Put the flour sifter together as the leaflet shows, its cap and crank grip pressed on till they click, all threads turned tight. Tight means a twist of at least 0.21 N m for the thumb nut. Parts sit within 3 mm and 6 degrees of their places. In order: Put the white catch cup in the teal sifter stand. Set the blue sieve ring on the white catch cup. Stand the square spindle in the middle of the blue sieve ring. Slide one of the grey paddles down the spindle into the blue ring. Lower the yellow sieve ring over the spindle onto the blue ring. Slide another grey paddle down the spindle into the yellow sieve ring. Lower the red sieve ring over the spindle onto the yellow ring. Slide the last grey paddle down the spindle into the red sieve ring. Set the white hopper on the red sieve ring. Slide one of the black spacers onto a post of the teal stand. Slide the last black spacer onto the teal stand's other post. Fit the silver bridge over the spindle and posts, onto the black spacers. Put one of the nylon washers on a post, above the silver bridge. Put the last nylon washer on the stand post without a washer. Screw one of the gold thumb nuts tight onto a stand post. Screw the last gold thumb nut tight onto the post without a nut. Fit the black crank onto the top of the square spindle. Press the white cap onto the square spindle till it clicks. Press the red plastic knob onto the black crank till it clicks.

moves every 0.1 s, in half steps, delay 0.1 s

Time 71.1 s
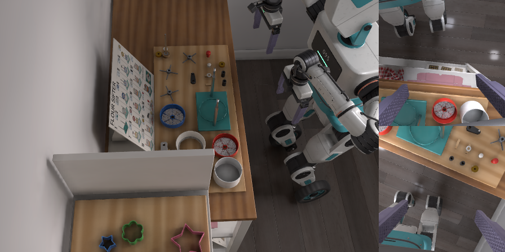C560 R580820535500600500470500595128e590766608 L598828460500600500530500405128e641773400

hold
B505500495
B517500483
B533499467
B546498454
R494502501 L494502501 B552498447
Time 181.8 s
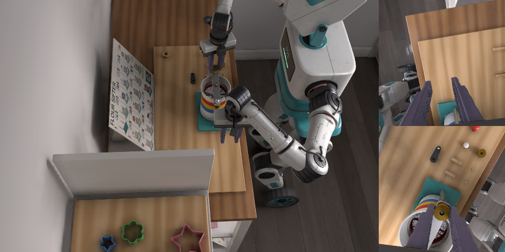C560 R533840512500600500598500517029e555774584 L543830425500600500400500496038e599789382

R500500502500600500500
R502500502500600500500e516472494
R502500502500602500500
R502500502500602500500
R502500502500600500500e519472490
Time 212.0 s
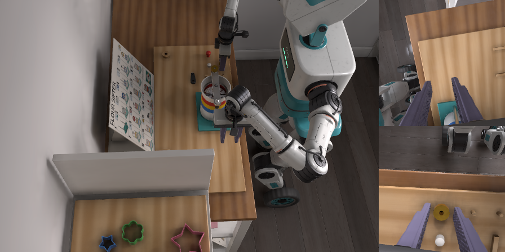C560 R546890557500600500497500400030e567795624 L543830425500600500400500496038e599789382

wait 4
R500500500
hold
hold
R500486500
R500468500500498500500
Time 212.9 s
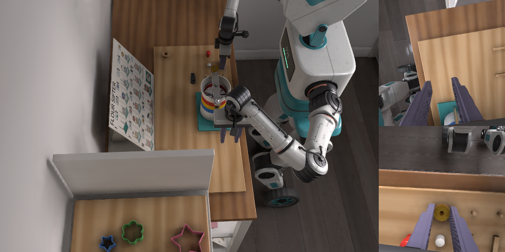C560 R547890558500600500497500400029e567795624 L543830425500600500400500496038e599789382

R500442498500492500500
R499422494500482500500
R502410484500474500500
R503408472500468500500e502456484
R506414453500464498500e489452467
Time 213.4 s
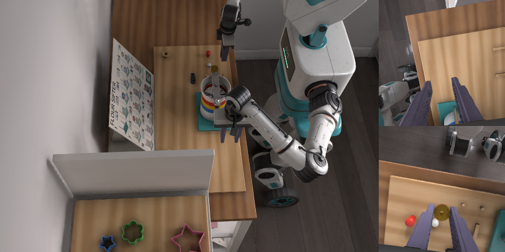C560 R547868554499600500516500401029e570786624 L543829425500600500400500496038e599789382

R506422439500464498500
R507434425500466500500
R508446415500468500500
R507454409500468500500
R503456405498468500500
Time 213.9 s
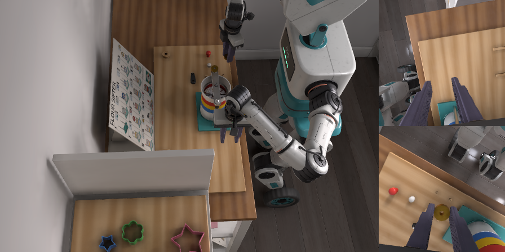C560 R549851533500600501547501412029e562775606 L543830425500600500400500496038e599789382

R499458406498470500500e476474416
R495458406498470500500e482476413
R489456407498468500500
R483456409498468500500
R477458410500470500500
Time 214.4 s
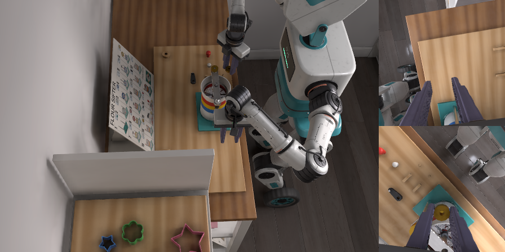C560 R547840510500600500569500428029e557770586 L543830425500600500400500496038e599789382

R473458410500470500500
R469460411498468502500
R467460413498470502500
R468460419498472502500
R471464426498474502500
